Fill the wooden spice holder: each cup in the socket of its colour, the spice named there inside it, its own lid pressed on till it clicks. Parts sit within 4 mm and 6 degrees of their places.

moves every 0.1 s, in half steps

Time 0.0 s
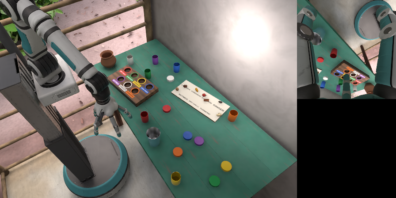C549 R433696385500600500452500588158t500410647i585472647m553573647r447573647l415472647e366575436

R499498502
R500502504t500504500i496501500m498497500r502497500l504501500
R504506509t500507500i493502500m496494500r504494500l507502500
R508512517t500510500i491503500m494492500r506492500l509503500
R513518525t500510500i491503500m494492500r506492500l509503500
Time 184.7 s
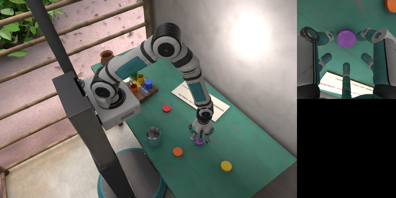C549 R544759396500600500464500593069t500457646i540487647m525534646r475534647l460487647e500604402

hold
R498512499
R500528500
R497542501
R497548501500498500500
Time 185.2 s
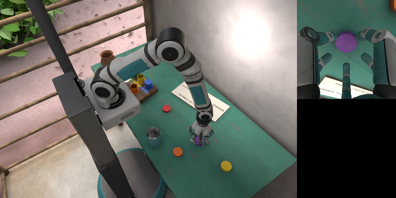C549 R545765396500600500464500593069t500457646i540487647m525534646r475534647l460487647e504609401

R498544499
R498536499t500501500i499501500m499499500r501498500l502500500
R497524501t500504500i496502500m497497500r503496500l505501500
R497516501r503496500
Rt500504500i495501500m498497500r503496500l505502500
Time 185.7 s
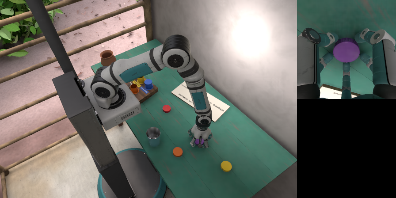C549 R545774396500600500463500593062t500461646i537488647m523532646r477531647l464488647e508616401

Rt500504500i495501500m498496500r503496500l505502500
Rt500504501i495501500r503496500l505502500
Rt500504501i495502500m498497501r503496500l505502500
Rt500504500i498501500m497497500r503496500l502501500
Rt500506500i500500499m497496500r501499500l500500499
Rt500504499i494502498m497496499r504495498l506502498
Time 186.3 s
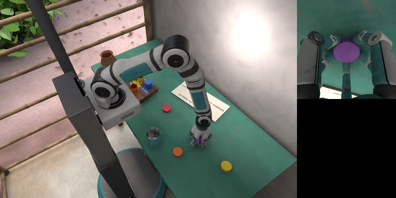C549 R545774396500600500463500593052t500466647i533489647m520528647r480527648l467490647e508616401

Rt500510496i485505495m492489495r509487494l516505494
R498496499t500515493i478507491m487482490r514480489l523507490
R497478501t500517492i476507489m486481489r515479488l524507489
R495454504i477507489
R489426510t500516493
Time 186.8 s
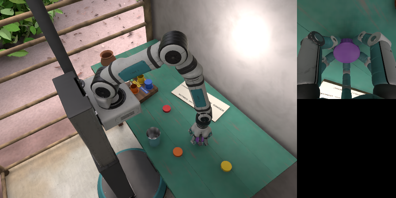C549 R544767396500600500463500593049t500468646i531490646m520527646r481526647l470490646e506612401

R481406519
R469406537
R454420556
R443444570
R435466579
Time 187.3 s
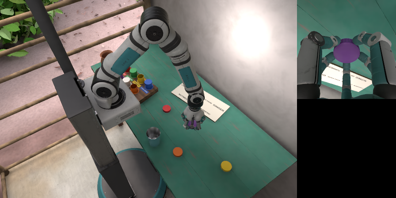C549 R533747411501600500463500593049t500468646i531490646m520527646r481526647l470490646e490593410

R433484583
R432494585
R431498586
R429500585
R430500583
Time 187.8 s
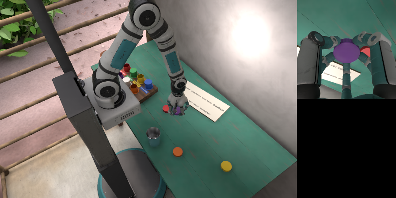C549 R516746432500600500463500593049t500468646i531490646m520527646r481526647l470490646e482587424

R428498582
R428498582
R428500582
R427500581
R427498581
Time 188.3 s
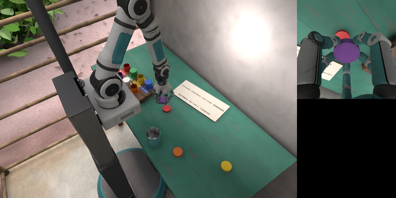C549 R494746457501600500463501593049t500468646i531490646m520527646r481526647l470490646e472585439

R427498581
R425500580
R423500579l523508489
R423498579
R423498576
